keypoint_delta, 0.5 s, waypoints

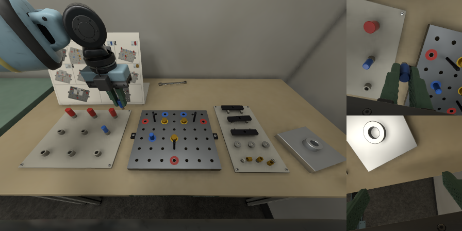R 522 249 108, 0 100 -1, 100 0 0, 110. L -181 263 298, 0 100 0, 100 0 0, 15. Base. Head 0 48. Camera 384, 0 74 67, 100 0 0

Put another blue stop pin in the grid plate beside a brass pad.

R500500500500501500500501500 L634509538494500499508500499 B500500500 E499500
